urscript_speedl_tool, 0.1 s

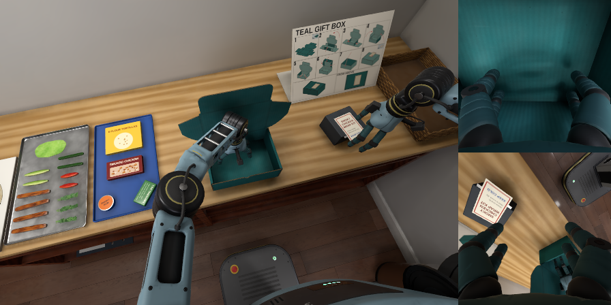R 398 601 344, -13 99 5, -45 -1 -90, 90, tips 18 -53 131, 19 52 131, -19 53 131, -19 -53 131. L 3 785 354, 0 100 0, -97 0 -23, 104, tips 18 61 131, 19 -60 133, -19 -58 133, -19 61 132. Base. Camera 1681, -2 91 42, 100 2 0

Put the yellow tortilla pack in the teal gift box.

speedl(in_tool([0.004, 0.004, -0.003, 0.00, 0.00, 0.00]), a=5) # right
rq_move(50) # right
set_thumb([0.000, 0.000, 0.000]) # right
set_index([0.000, 0.000, 0.000]) # right
set_middle([0.000, 0.000, 0.000]) # right
set_ring([0.000, 0.000, 0.000]) # right
speedl(in_tool([0.030, 0.016, -0.207, 0.00, 0.00, 0.00]), a=5) # left
rq_move(9) # left
set_thumb([0.000, 0.000, 0.000]) # left
set_index([0.000, 0.000, 0.000]) # left
set_middle([0.000, -0.014, 0.002]) # left
set_ring([0.000, 0.000, 0.000]) # left
set_base([0.000, 0.000, 0.00])
